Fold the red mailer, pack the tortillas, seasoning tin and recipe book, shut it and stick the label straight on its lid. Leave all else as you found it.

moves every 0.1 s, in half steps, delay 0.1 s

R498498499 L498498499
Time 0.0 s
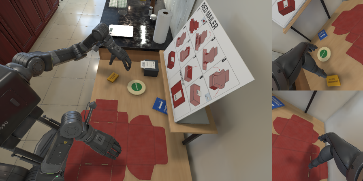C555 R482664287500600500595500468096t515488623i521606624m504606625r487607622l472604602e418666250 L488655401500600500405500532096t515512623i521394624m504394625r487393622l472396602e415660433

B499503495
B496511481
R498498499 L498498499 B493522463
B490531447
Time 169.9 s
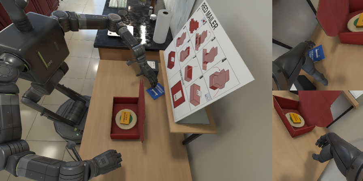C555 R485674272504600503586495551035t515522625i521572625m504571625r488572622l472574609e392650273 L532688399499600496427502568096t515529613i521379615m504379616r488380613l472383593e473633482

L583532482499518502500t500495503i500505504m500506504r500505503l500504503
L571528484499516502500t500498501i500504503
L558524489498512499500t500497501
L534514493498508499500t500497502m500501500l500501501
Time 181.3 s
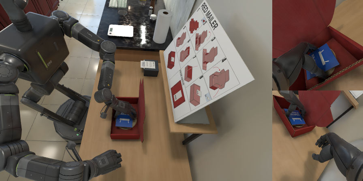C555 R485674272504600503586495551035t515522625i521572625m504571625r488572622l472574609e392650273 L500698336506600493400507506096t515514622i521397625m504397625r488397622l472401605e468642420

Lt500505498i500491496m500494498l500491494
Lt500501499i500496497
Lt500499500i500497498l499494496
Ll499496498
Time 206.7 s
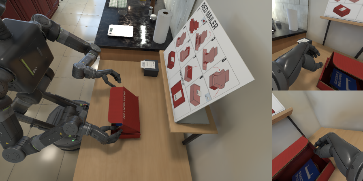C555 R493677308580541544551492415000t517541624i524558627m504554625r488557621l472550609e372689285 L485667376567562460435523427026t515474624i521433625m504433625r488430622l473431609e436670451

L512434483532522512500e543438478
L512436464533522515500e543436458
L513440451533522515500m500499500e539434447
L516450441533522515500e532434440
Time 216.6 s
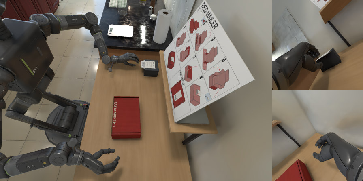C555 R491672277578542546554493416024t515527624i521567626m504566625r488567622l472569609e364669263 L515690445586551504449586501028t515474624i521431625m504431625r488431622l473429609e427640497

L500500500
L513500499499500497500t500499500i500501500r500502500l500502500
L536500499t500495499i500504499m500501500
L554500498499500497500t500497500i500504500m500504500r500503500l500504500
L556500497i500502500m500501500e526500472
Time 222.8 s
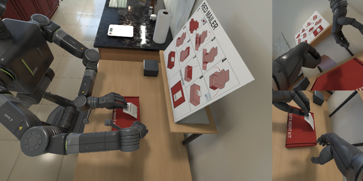C555 R512669300491599487550516585060t515509624i521584626m504584625r487585622l473587609e430627282 L499666336587550506450587500000t515459623i520449625m505448625r488453621l473450610e442654414

L494498484e488508479
hold
hold
hold
hold
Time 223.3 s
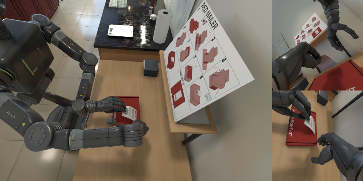C555 R512669300491598483545519587060t515509624i521584626m504584625r487585622l473587609e432626285 L498666332587549506450587501000t515459623i520449625m505448625r488453621l473450610e438657409

hold
R497496503
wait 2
R492506527 L500510504500492500500
R489514554 L503524508500484500500
R484526583 L495538506
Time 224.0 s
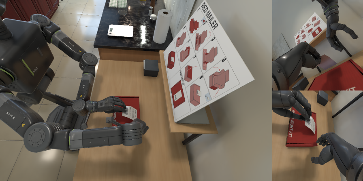C555 R511670303491598483545519587060t515509624i521584626m504584625r487585622l473587609e432626285 L498667332586549509450587499000t515459623i520449625m505448625r488453621l473450610e438657408

R482530597 L483544503499494497500
R481538605 L475548502
R481540601500502500500e502526510 L472546503500500496500e470538493
R485544568 L475540502e471536496
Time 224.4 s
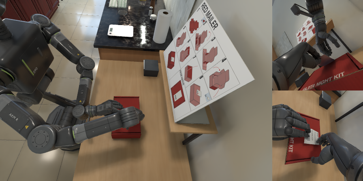C555 R508677322491598483545520587060t515509624i521584626m504584625r487585622l473587609e431632285 L495676333587548512452587497000t515459623i520449625m505448625r488453621l473450610e434661404

R489544534 L479536502e471534496
R491540509 L488520501501500498500
R494530504 L495508502
R496520500
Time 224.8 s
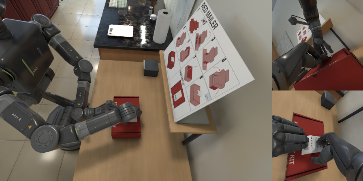C555 R507684328491598483546519587060t515509624i521584626m504584625r487585622l473587609e431637286 L492682333587547512453588497000t515459623i520449625m505448625r488453621l473450610e429667404

Lt502492498i500506498m500502499
R495516498 L499498502499500502500t501497499i500502499m500501499
R495516498i501503500 L502498501498500504500t500501500i500499500m500499500
Ri501504500m500502501 L502498501499500508500i500499500m500499500r500498500l500498500
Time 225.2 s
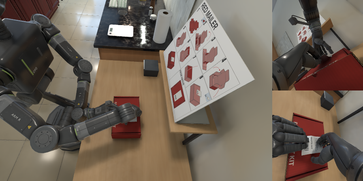C555 R507685329492599485547517587058t515509624i520582625m504583625r488585622l473587609e431637286 L492683333587547512453588497000t515460624i521448625m505447625r488452621l473450610e429667404

Rm500503501 L501498503499500508500i500501500m500501500r500499500l500499500
Ri501505500 L501500503500500511500t500501500i500499500m500499500r500499500l500499500
L501500503500500511500t500504500i500496500m500496500r500496500l500496500
Ri501506501m500504501 L490498502499500513500t500509500i500491500m500492500r500492500l499487501
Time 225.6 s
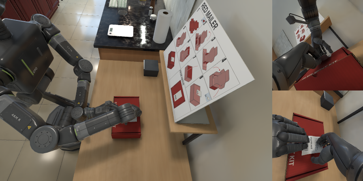C555 R507685329493599485547517587058t515509624i521582625m504583625r488585622l473587609e431637286 L492683333584553512447585497000t515461623i520447626m505447625r488451621l473449610e429667404

L478498501499500517500t500511501r500492500l499487500
Ri501506501 L473498501498500519500t500509501m500495501r500490501l500494500
Rm500504501 L475498502499500517500t500501501l500496499
Ri501507500 L486498502
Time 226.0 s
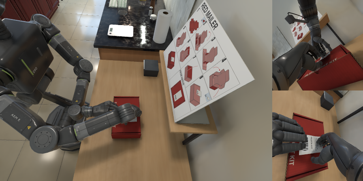C555 R507685329493599485547517587059t515509624i521583625m504584625r488585622l473587609e431637286 L489683332579561512439579496017t515471624i521439626m505439625r488442621l472437610e429668405

Rm500504501 Lt500497500
hold
hold
Ri501507500
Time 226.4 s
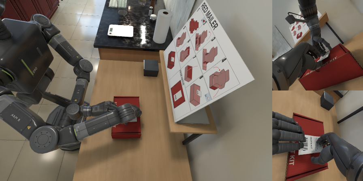C555 R507685328493599485547517587059t515509624i521583625m504584625r488585622l473587609e431637286 L487683333576564511436577496016t515469625i521439626m505438626r488438621l472435609e429669406

Ri501508500
L502498501
hold
Rm500504502
Ri502508500
Ri502509500
hold
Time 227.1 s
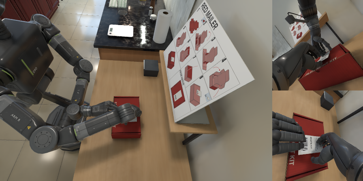C555 R507685328493599485547517587060t515509624i522584625m504584625r488585622l473587609e431637286 L487683332576564511436577496016t515469624i521439626m505438626r488438621l472435609e429669405

Ri501508500m499505501 L486500502499500502500
L460500506498502504500
L439512508499506506500
L435532508499506506500e484526515
R491514500 L455552508500504504500e482524510
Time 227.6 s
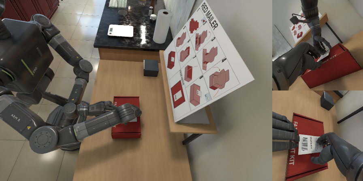C555 R506685328493599485547517587060t515509624i521584626m504584625r488585622l473587609e430637286 L480684333575565510435576496016t515469624i521439626m505438626r488438621l472435609e427671407

R485510500i500507499 L485562504
R471508500 L505554502499500502500
R453508501
R442510498i501501500m501502501 L499506502
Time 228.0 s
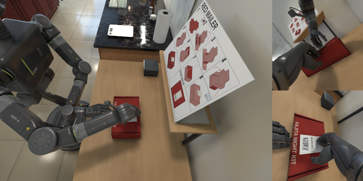C555 R505684328493598484547517587063t515509624i521588625m503586625r487585622l473587609e429638284 L475694333574567509433574498016t515469624i521439626m505438626r488438621l472435609e424675408

R437510498498498504500i501498501m502501501 Lm499499500
R438510496i501496501m502499501
R440510497i500495501
R446510498i499495500m502498501
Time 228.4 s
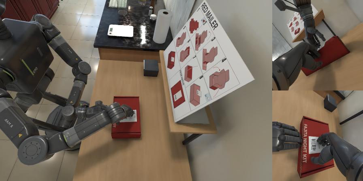C555 R494685328493599485546517587065t515509624i522590625m503587626r488585622l473587609e423639276 L476696333574567508433574497016t515469624i521439626m504438625r488438621l472435609e424676408

R454508499i499496500
R468494499e486490483 L490490502
R480468500m501499500 L475478502
R490440484 L458460510e488514508
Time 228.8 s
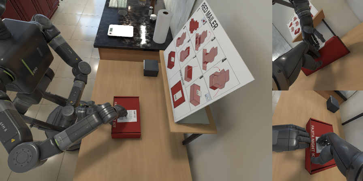C555 R486685328492598484546518587061t515509624i521585626m505585626r488585622l473587609e418640271 L475696334574567508433574497016t515469624i521439626m504438625r488438621l472435609e424676408

R492420459m499499499 L449444525e490518517
R489426427 L453436547e504514535
R488446400 L466436566e517508549
R490466386 L482440579e510516561
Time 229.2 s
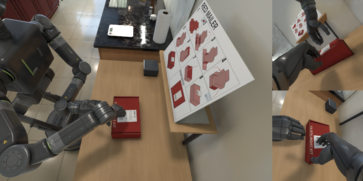C555 R484672320492598484546519587060t515509624i521584626m504584625r488585622l473587609e415633267 L467687337573567508433574497016t515469624i521439626m504438625r488438621l472435609e423678412

R491474380 L488442585e508516565
R491476393 L489448578
R492480411 L490454566
R493486442 L493468545
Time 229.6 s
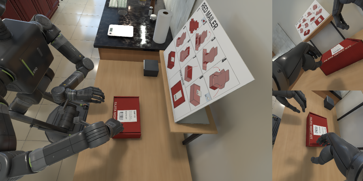C555 R483667297491598484546518587060t515509624i521584626m504584625r488585622l473587609e407630260 L464676352573568508432574497016t515469624i521439626m504438625r488438621l472435609e425681424

R494492473
hold
hold
hold
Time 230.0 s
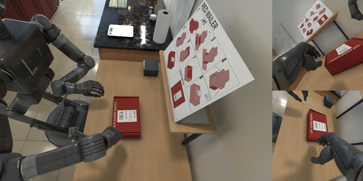C555 R482665290491598484546518587060t515509624i521584626m504584625r488585622l473587609e405629259 L463672358573567508433574497016t515469624i521439626m504438625r488438621l472435609e426680428

hold
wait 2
L497498503
hold
hold
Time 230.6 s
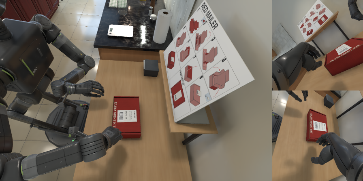C555 R482665290491598484546519587060t515509624i521584626m504584625r488585622l473587609e405629259 L463672358574567508433574497016t515469624i521439626m504438625r488438621l472435609e426680428

hold
hold
hold
hold
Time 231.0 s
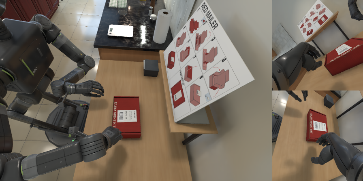C555 R482665290491598484546519587060t515509624i521584626m504584625r488585622l473587609e405629259 L463672358574567508433574497016t515469624i521439626m504438625r488438621l472435609e426680428

hold
hold
hold
hold
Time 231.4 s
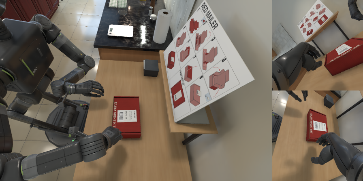C555 R482665290491598484546519587060t515509624i521584626m504584625r488585622l473587609e405629259 L463672358574567508433574497016t515469624i521439626m504438625r488438621l472435609e426680428

done
